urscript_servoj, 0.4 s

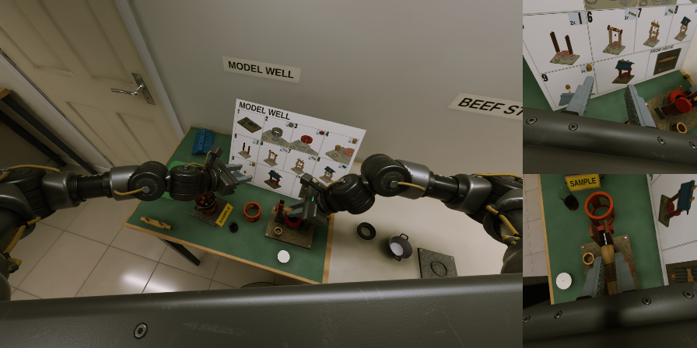R joints 47 45 -74 127 -52 -30 -105, 387 -113 104, 19 56 -81, 95 -32 0, 16. L joints 58 38 -94 114 -10 -33 -111, 510 36 141, 50 -66 -56, -81 -59 -2, 46. Torso joints 874. Base. Camera 121 -4 707, 56 -3 -83, -5 -100 0
servoj([0.8255, 0.7858, -1.2992, 2.2136, -0.9145, -0.5303, -1.8368]) # right
rq_move(217) # right
servoj([1.0178, 0.6564, -1.6440, 1.9971, -0.1727, -0.5833, -1.9317]) # left
rq_move(149) # left
set_torso([0.874])
set_base([0.000, 0.000, 0.0000])

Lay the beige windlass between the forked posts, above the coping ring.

servoj([0.8179, 0.7857, -1.2991, 2.2069, -0.9065, -0.5314, -1.8485]) # right
rq_move(182) # right
set_base([0.000, 0.000, 0.0001])
